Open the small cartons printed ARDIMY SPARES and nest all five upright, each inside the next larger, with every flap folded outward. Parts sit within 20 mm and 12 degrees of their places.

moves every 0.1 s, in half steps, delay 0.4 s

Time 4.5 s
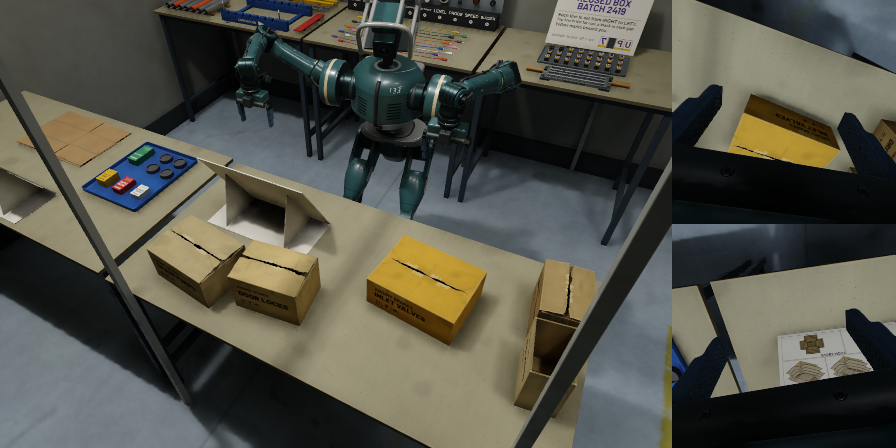C543 R419729635500600500591500459110e424681709 L576712540500600500592500460110e628672592

hold
R500496500 L500496500
R500482500e500482500 L500482500e500482500
R500466500e500464500 L500466500e500464500
R500454500e500456500 L500454500e500456500
R500448500e503454499 L500448500e497456501
R500454500e502458501 L500454500e497458501
R500462500e500462500 L500462500e500462500
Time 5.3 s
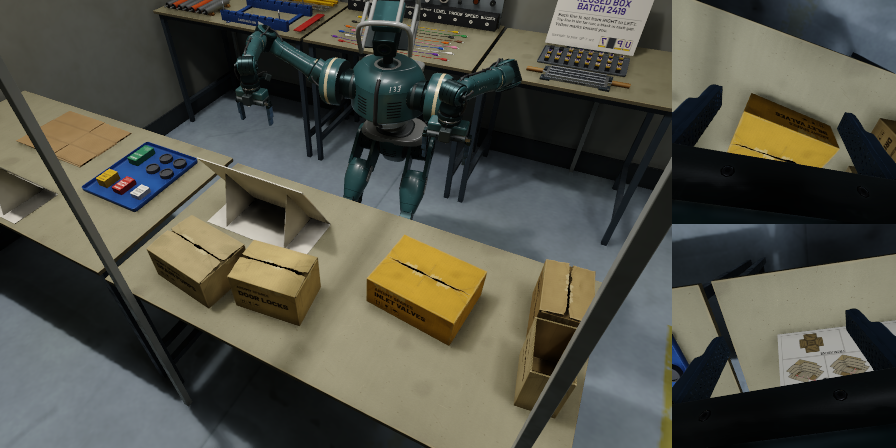C543 R419726635500600500591500459110e425679709 L576709540500600500592500460110e627670593

R500464500e500462500 L500464500e500462500
R500464500e500462500 L500464500e500462500
R500470500e497464501 L500470500e503464499
R500484500e496478501 L500484500e504476499
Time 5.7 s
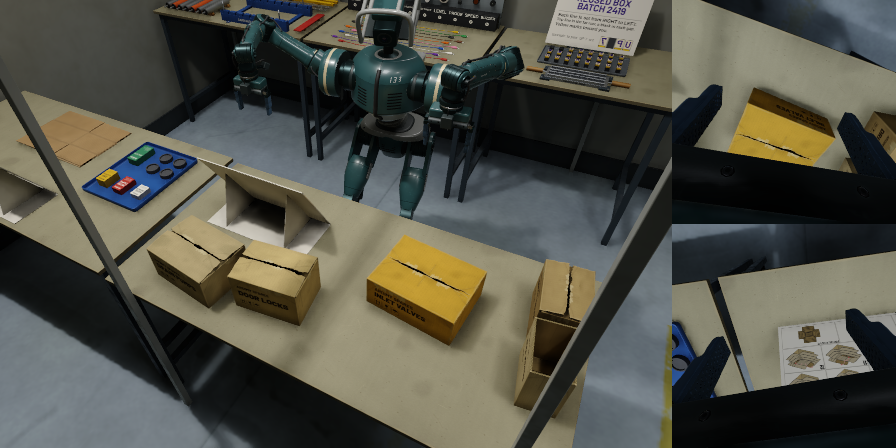C543 R419715635500600500591500459110e425669709 L576699540500600500592500460110e627661593

hold
hold
hold
hold
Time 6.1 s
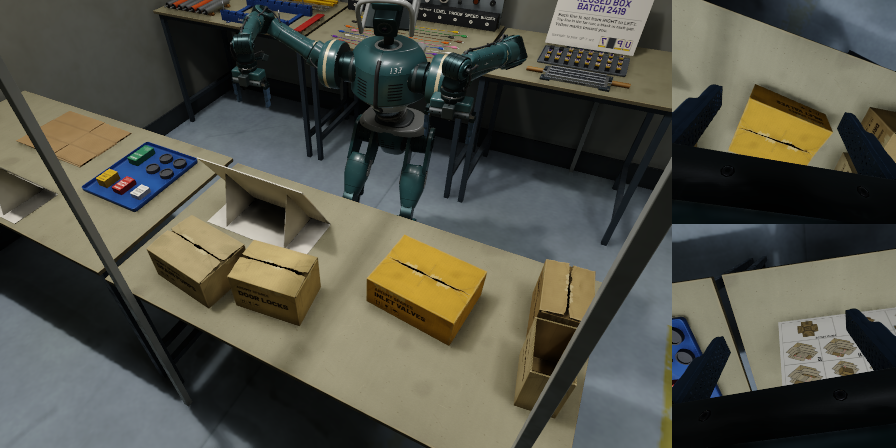C543 R419708635500600500591500459110e425661709 L576691540500600500592500460110e627652593

hold
hold
L501498496497500501500
L502496492492498504500
L501492490488496505500
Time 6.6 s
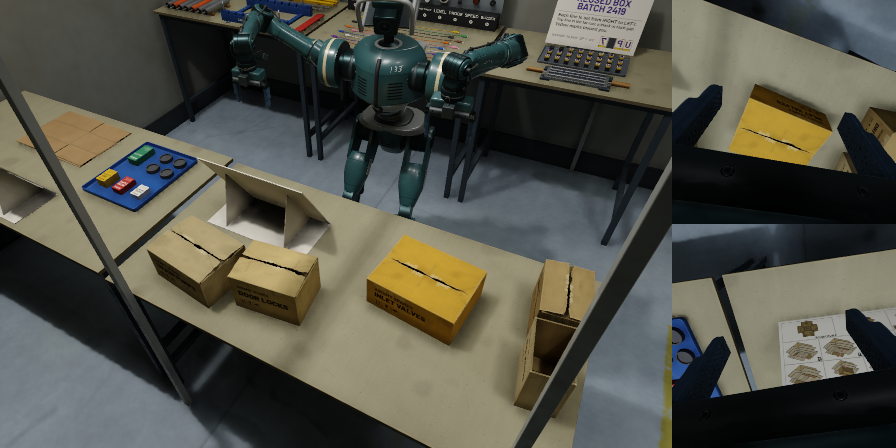C543 R419708635500600500591500459110e424660709 L576691540500600500592500460110e628651593

L502488486486496506500
L504486480481496509500e518496516
L505484478477496512500e522494522
L505476477473496512500e526498523
L504470474470496514500e528502524
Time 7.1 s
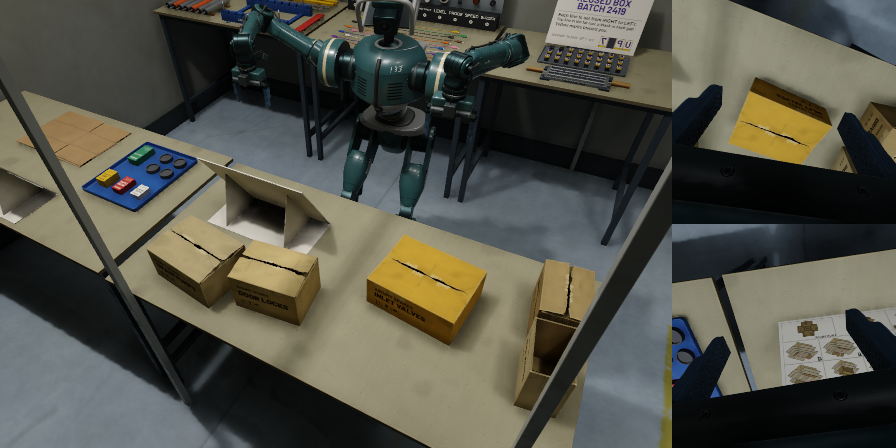C543 R419708635500600500591500459110e424660709 L576691539498600495592500461110e629651593

L503466471467496517500e531502527
L501458471464496520500e537504530
L500452473461498523500e538508531
L500444475457500524500e542514534
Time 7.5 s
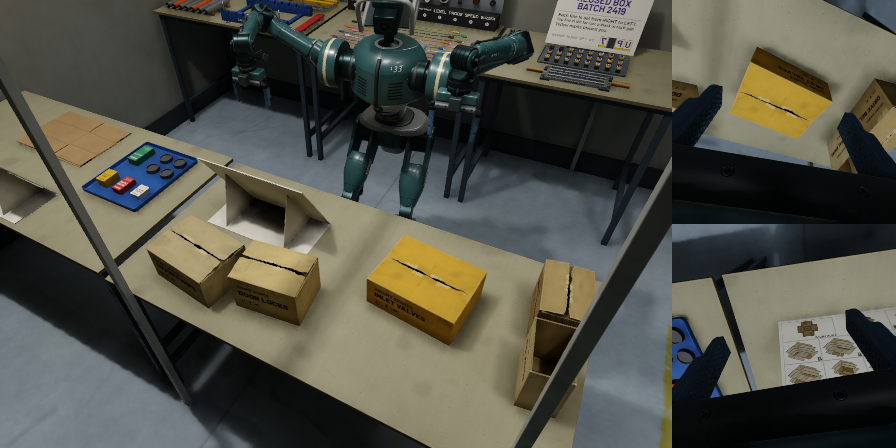C543 R419708635500600500591500459110e424660709 L577687534491597477593501464110e634651598

L498436479456502526500e542518534
L497430482455502530500e540522534
L498426487452504531500e542528532
L498424493452506531500e541532530
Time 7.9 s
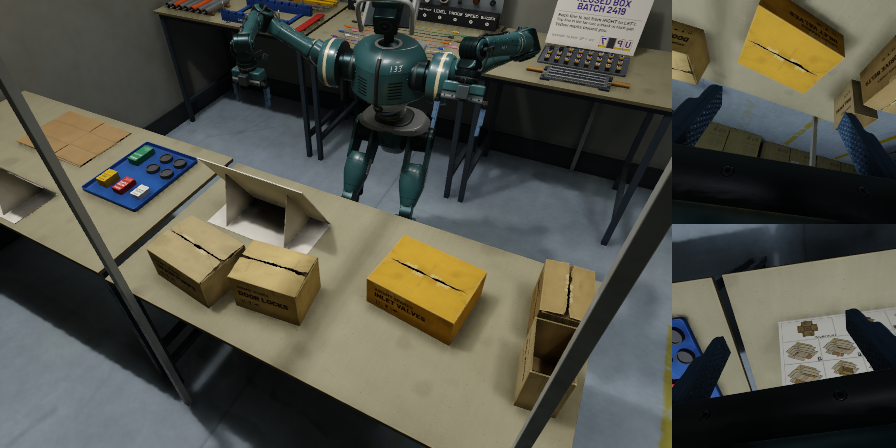C543 R419708635500600500591500459110e424660709 L577678528478585452594505466110e641652604

L499422496454508534500e538534527
L502426501455510536500e535538522
L505428506455512536500e534544519
L507434511456514534500e529546513
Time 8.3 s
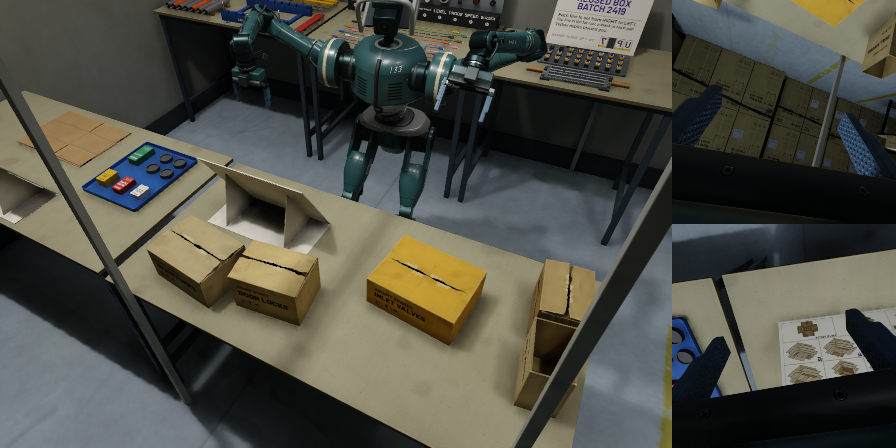C543 R419708635500600500591500459110e424660709 L577662524461557427591512461110e650657611

L505442516458518535500e527550508
L500450525458522533500e522550503
L497460537459528531500e519552500
L491472548460532527500
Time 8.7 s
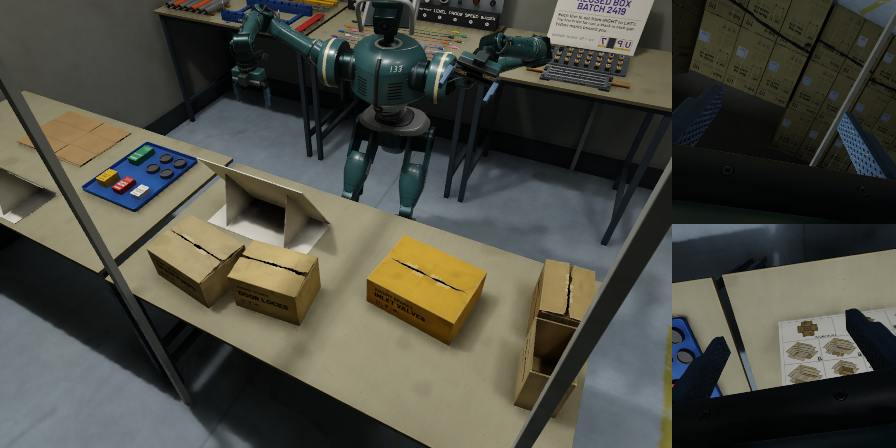C543 R419708635500600500591500459110e424660709 L577646524446516417584519449110e658665617

L484482562459538523500e511554491
L476492576457542516500e504548487
L465508592451546508500e501556477
L458524600448544500500e496558467
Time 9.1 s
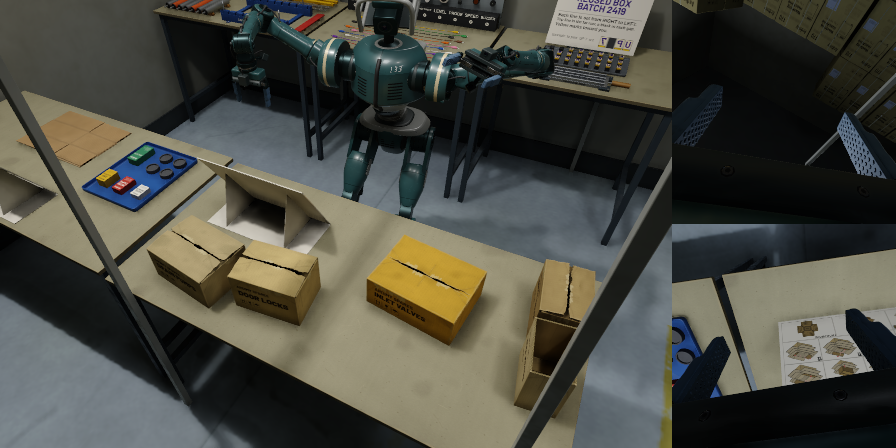C543 R419708635500600500591500459110e424660709 L578635529434476429568519430110e663676618

L453540596444538491500e490550465
L448550591444532484500e483542461
L446562579444526478500e479538460
Re500496500 L444570570443524474500e476526457
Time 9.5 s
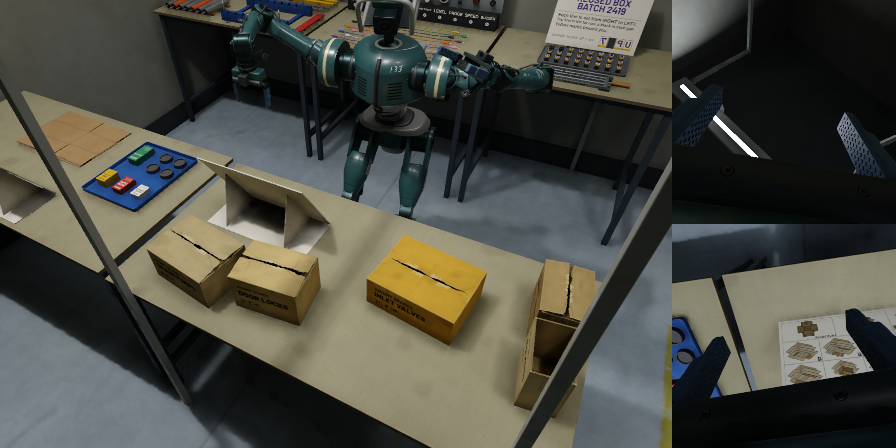C543 R419708635500600500591500459110e424660709 L572633546421449466541498409110e665688614

L444578564444522472500e474516456
L440590565439522468500e471512453
L443596553441520467500e468504454
L451598543444520465500e468494456
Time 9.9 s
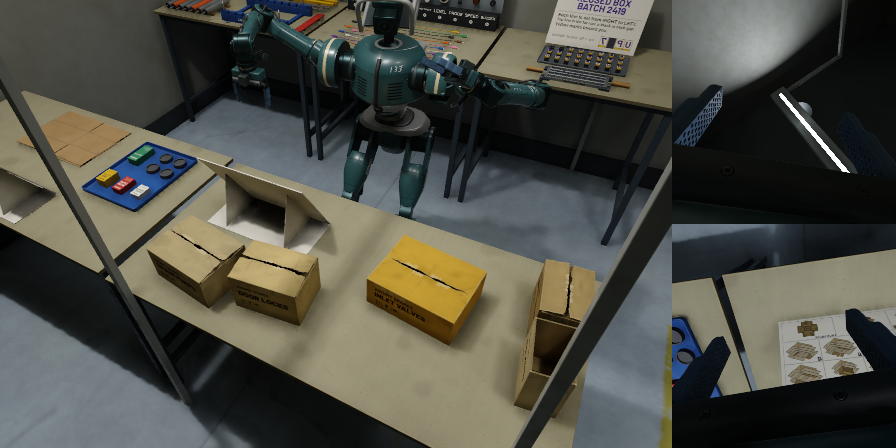C543 R419708635500600500591500459110e424660709 L560644566412453509515456412110e662698606

L458600533444520464500e467488458
L466602523445518462500e467486460
Re500500500 L474602511446516460500e467480466
L484596499446514460500e467472471
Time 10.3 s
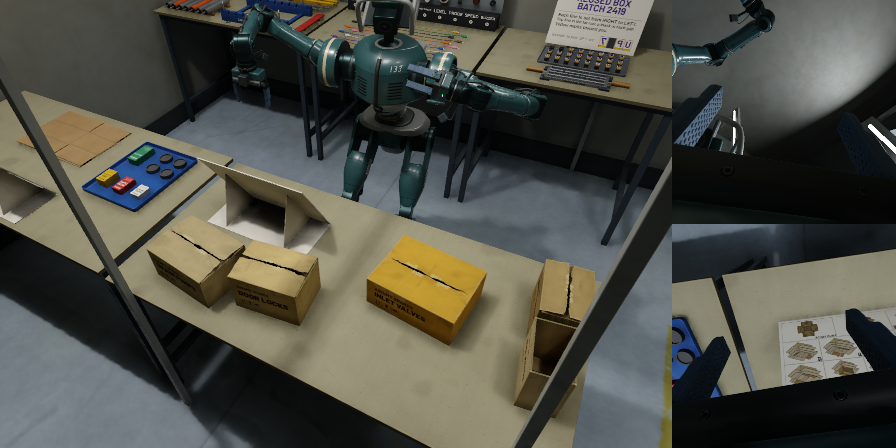C543 R419708635500600500591500459110e424660709 L548663579409485538487422439110e655701597

L492590487448512460500e467472473
L497582476449510461500e468472475
L504570468451508462500e473466481
L510558461453506462500e473460485
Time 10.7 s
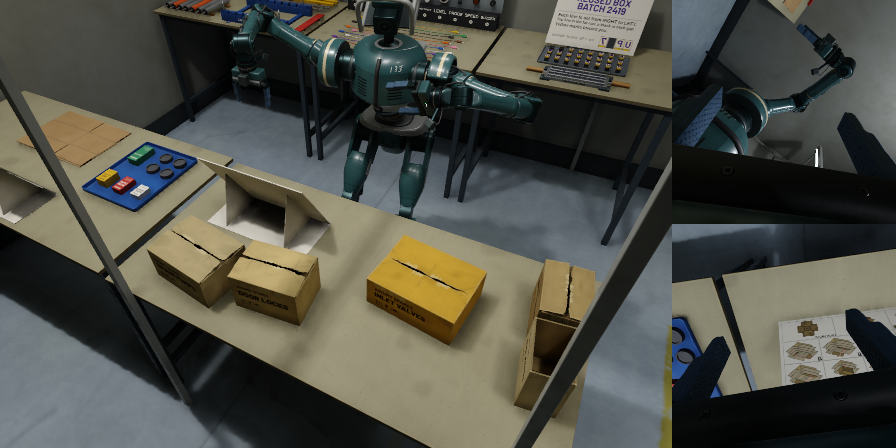C543 R419708635500600500591500459110e425660709 L539685585417530548456413478110e648698588

L516548455455504463500e475462488
L520538452456504465500e478464491
L522528450460502468500e477466493
L522518450463500470500e479470493
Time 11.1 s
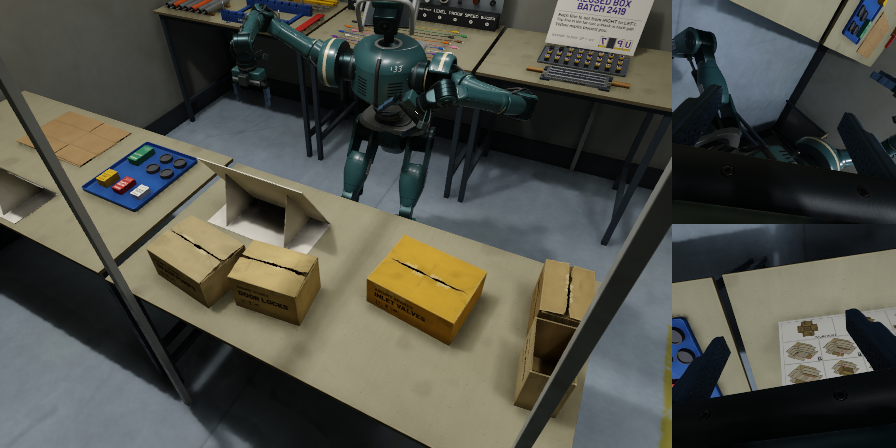C543 R419708635500600500591500459110e425660709 L539704580436569535431429515110e641691583

L521510452467498473500e482470496
L520502456470498476500e485470500
L520498462473498479500e487476500
L519496466476498482500e489480501
